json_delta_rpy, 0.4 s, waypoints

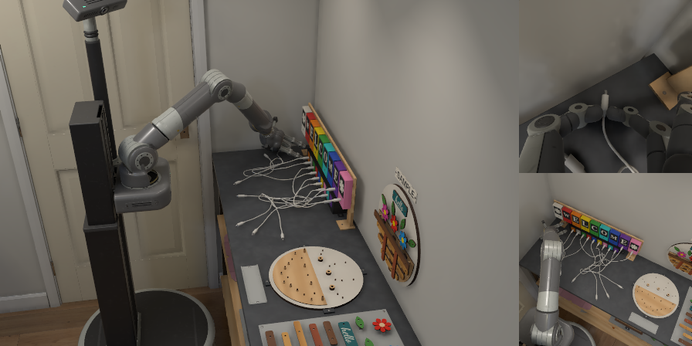R 684 480 859, 41 45 -80, 82 -56 10, 4, tips 0 -16 158, 30 120 161, 0 11 160, -30 121 160. Base. Camera 215 -1890 2144, 13 85 -50, 99 -16 -1

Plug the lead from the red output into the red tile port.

{"arm": {"position": {"x": -4.8, "y": 1.0, "z": 13.1}, "rotation": {"roll": 0.1, "pitch": 0.0, "yaw": 0.0}, "grip": 0.00, "thumb": {"thumb_x": 0.0, "thumb_y": 18.8, "thumb_z": -13.3}, "index": {"index_x": 0.0, "index_y": -10.3, "index_z": 8.0}, "middle": {"middle_x": 0.0, "middle_y": -27.6, "middle_z": -19.2}, "ring": {"ring_x": 0.0, "ring_y": -13.0, "ring_z": 8.7}}}
